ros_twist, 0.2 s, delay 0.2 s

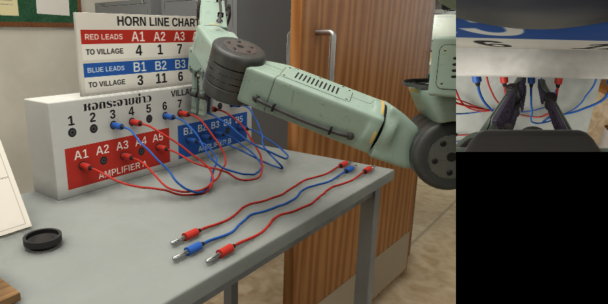R 815 -75 147, 12 0 -99, 1 -100 0, 22. Base. Camera 30 767 324, 62 -74 -25, -77 -64 -1

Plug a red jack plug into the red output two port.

twist: {linear: {x: -0.127, y: 0.140, z: 0.023}, angular: {x: 0.02, y: 0.02, z: 0.64}}
gripper: {position: 0.038}
cmd_vel: {linear: {x: 0.000, y: 0.000}, angular: {z: 0.00}}
